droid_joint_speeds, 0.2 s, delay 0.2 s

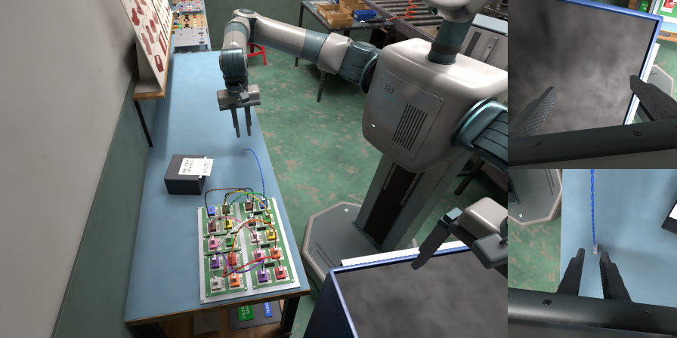R joints 103 61 -96 124 -77 95 -7, 463 -317 912, -9 -2 -100, 94 -34 -8, 27. L joints 128 68 -100 117 -66 106 -130, 452 399 1063, 0 0 -100, 0 -100 0, 128. Torso joints 593. Base. Camera 805 403 1509, -33 -63 -70, -88 47 -1

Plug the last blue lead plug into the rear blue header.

[-0.17, 0.11, -0.04, 0.02, -0.23, -0.14, -0.19, 0.79, 0.00, 0.00, 0.00, 0.00, 0.00, 0.00, 0.00, 0.00, 0.000, 0.000, 0.000, 0.00]
